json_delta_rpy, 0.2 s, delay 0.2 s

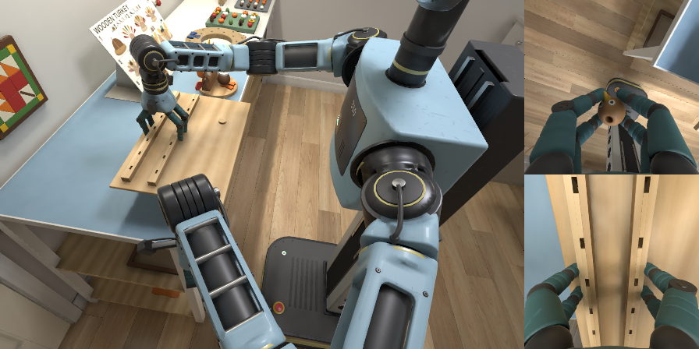R 573 -99 924, 0 0 -100, -100 -1 0, 78, tips 19 -47 131, 19 47 131, -19 47 131, -19 -47 131. L 362 271 923, -1 -1 -100, 35 -94 1, 11, tips 19 14 131, 19 -14 131, -19 -15 131, -19 13 131. Base. Camera 258 483 1468, 3 -66 -75, -99 -14 8

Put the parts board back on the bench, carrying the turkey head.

{"right": {"grip": 0.56}, "base": {"forward": 3.3, "left": 0.3, "turn_left": 0.0}}
